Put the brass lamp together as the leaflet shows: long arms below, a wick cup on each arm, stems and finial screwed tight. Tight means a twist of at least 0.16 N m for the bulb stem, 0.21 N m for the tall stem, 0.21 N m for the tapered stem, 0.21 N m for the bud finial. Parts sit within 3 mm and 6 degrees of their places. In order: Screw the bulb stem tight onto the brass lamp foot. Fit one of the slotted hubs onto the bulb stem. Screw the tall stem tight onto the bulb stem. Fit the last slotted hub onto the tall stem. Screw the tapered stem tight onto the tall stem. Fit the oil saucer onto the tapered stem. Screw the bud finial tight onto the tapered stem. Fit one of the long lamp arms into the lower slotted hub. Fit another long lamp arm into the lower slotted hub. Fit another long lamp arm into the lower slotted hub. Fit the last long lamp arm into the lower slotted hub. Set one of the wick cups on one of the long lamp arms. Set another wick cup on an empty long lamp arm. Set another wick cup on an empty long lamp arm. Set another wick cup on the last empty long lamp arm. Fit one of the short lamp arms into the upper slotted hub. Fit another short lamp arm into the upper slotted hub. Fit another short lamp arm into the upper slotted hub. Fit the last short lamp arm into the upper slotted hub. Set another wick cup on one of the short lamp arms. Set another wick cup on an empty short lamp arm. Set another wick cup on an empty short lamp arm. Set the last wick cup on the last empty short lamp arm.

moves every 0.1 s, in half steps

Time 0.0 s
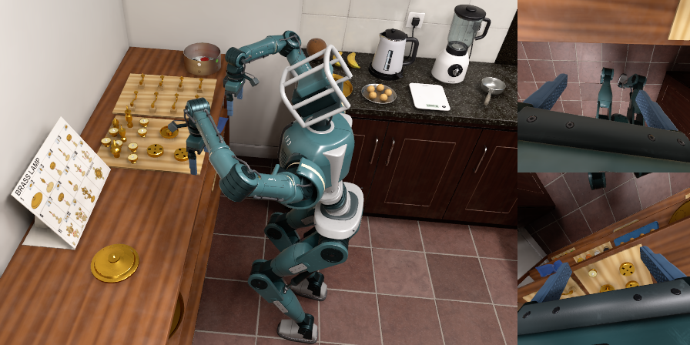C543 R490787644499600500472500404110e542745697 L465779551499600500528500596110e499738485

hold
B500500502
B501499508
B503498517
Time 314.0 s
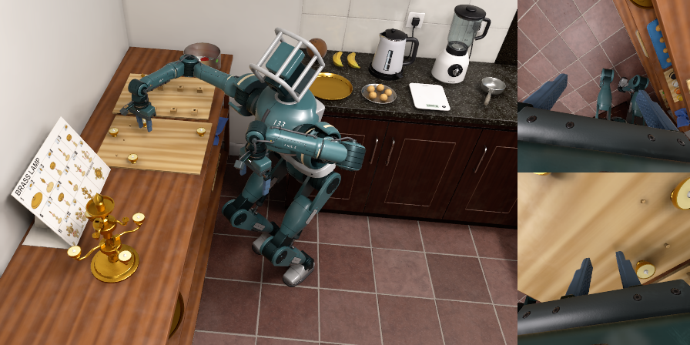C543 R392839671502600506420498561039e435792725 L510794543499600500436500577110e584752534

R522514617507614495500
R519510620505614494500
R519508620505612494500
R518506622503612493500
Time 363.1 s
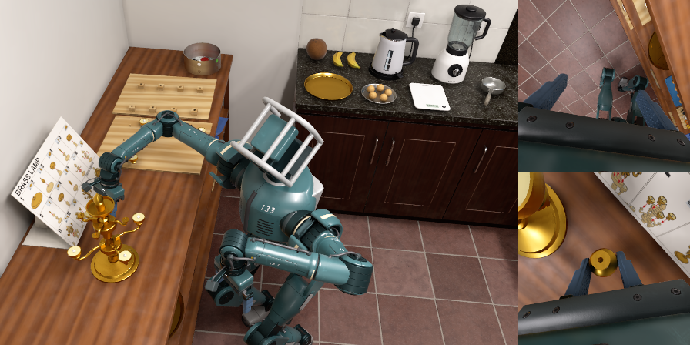C543 R379840544484597479421500561041e427793619 L498794433499600500437500577110e572752423

B500500494
B500500483
B500500471
B499499460
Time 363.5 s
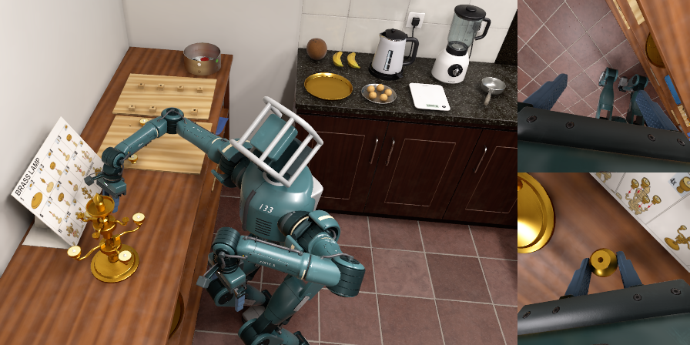C543 R379840553483597481425500566041e431793624 L492794435499600500442500581110e566752421

B499499450
B499499441
B499499434
B499499428
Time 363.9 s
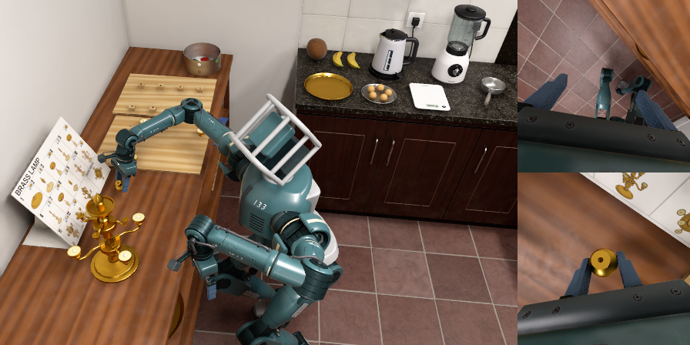C543 R385840582480597484438500578041e447793641 L474794446499600500457500590110e546752419

B499499425
B499499423
B499499422
B499499424
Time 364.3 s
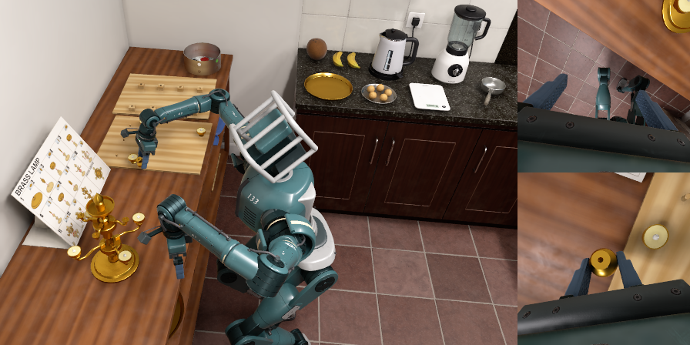C543 R399840617477597489458500591041e473793659 L454794463499600500479500598110e519752420

B499500427
B499500432
B499499440
B499499449
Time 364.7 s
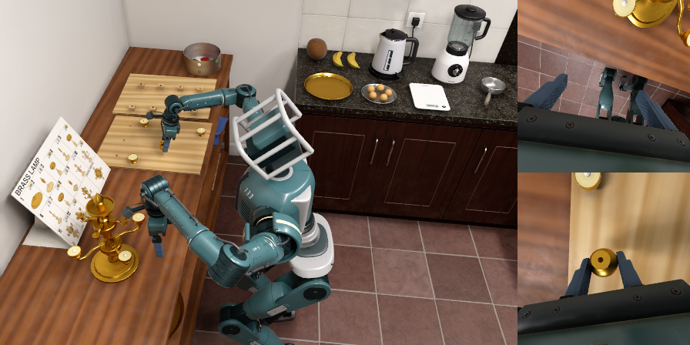C543 R418840642475597494476500597041e500793670 L442794481499600500499500600110e495752426

B499499458
B500500469
B500500481
B500500492
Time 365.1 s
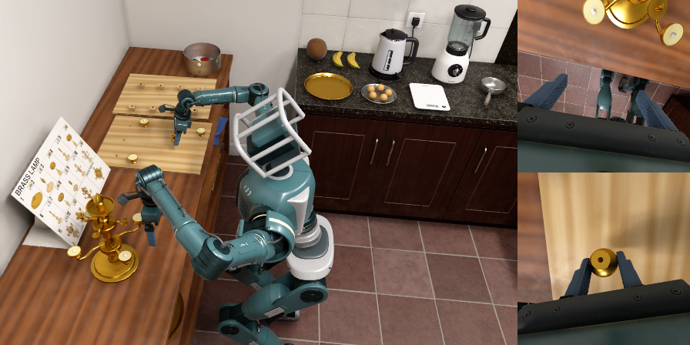C543 R427840652475597496484500599041e513793673 L437794489499600500507500600110e485752431

hold
hold
hold
hold
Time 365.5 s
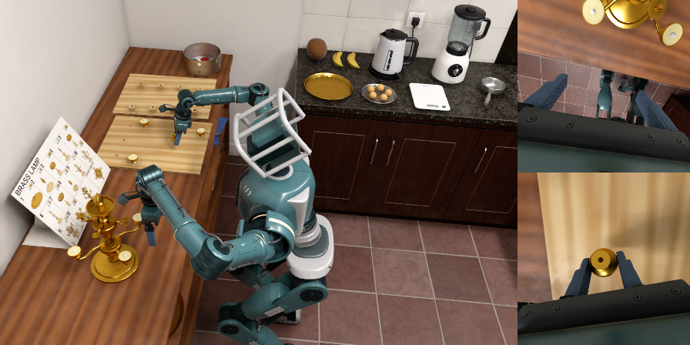C543 R427840652475597496484500599041e513793673 L437794489499600500507500600110e484752431

R498490470487496487500
R497480436474494472500
R493470400458494456500
R493460377447496445500
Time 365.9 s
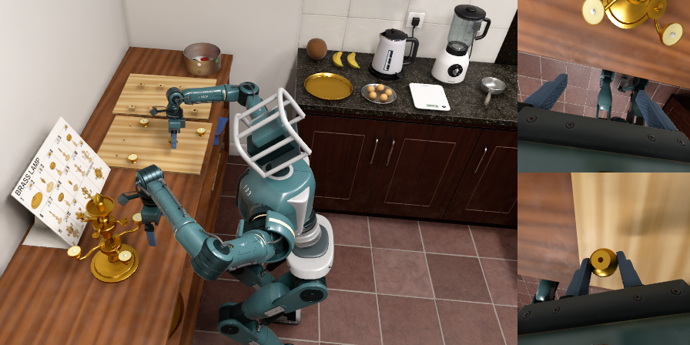C543 R426835636499596472484527595041e502790670 L437794489499600500507500600110e484752431

R492452366441500440500
R489448363441506440500e398500442
R488446365442514441500e413508443
R485444365443520439500e432520448
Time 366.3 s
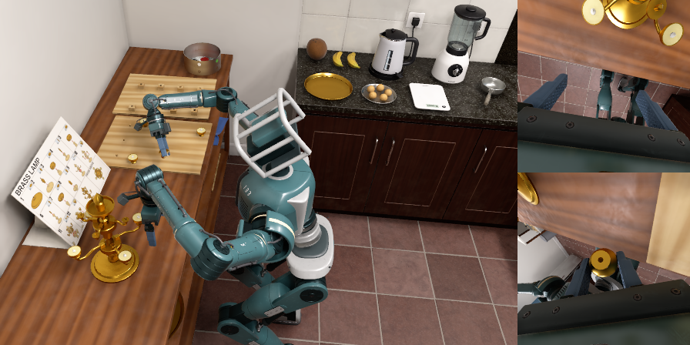C543 R423824606533568434511567574041e481790658 L437794489499600500507500600110e484752431

R482444368445526441500
R477442372448532443500
R475444378453538444500
R476448389459538449500
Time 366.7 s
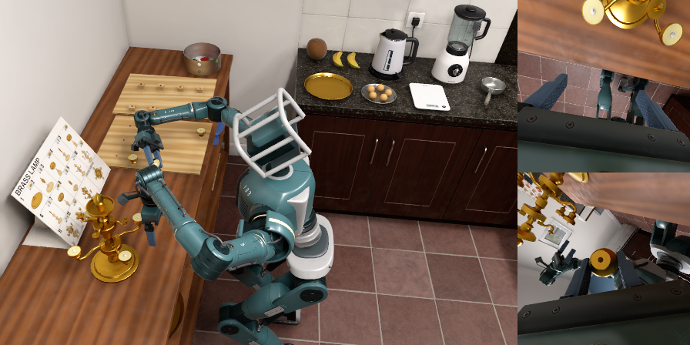C543 R418813579534523409555574539041e472797651 L437794489499600500507500600110e484752431

R481460415470532461500
R485474445481522472500
R491486473490512487500
hold
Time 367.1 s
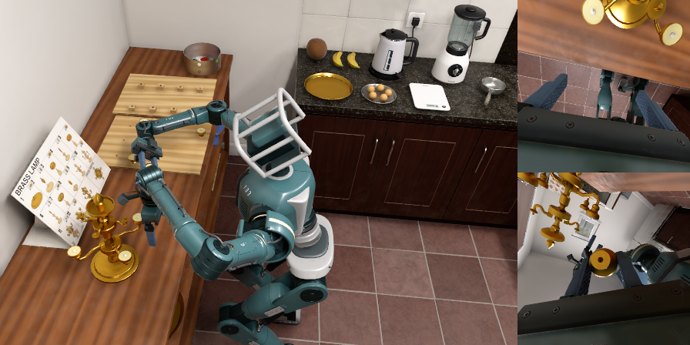C543 R416807569524506403571567522041e472801651 L437794489499600500507500600110e484752431

R500500500500502500500
hold
L499500502500504500500
L496496515494522501500
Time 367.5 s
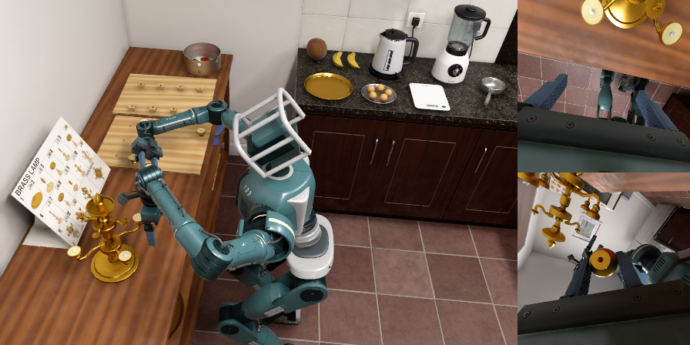C543 R416808569523506403571567521041e473801651 L437794489499600500510500599110e484752431

L492490529487544500500
L488484544480570502500e468474553
L485480554478588505500e467472561
L484478559475598508500e471478559
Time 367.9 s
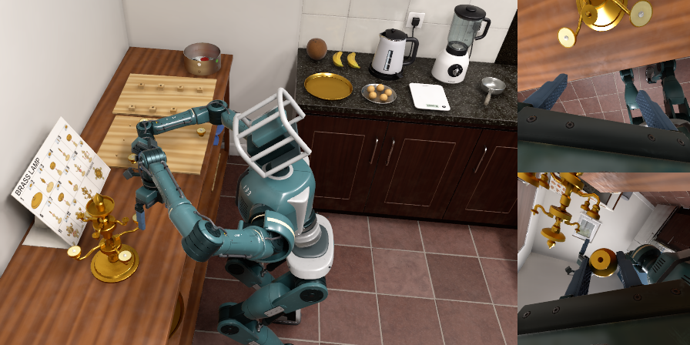C543 R416808569523506403571567521041e473801651 L434790500492599487560515578110e478748442

Re500492500 L483478556476600511500e476484550
L482476555476600514500e483488537
L483478556479600517460e490492525
L485480557481602521460e494498511
